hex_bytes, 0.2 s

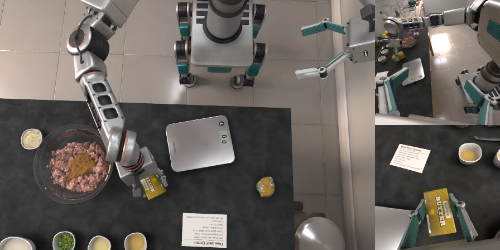R -119 932 -29, 20 89 -40, -89 0 -45, 60. L 289 704 325, -80 60 4, 27 30 91, 144. Camera 992, -1 98 18, 100 1 0

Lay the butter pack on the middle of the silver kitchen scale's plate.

8B670B60680C8037E49B98196489A28BA798692000
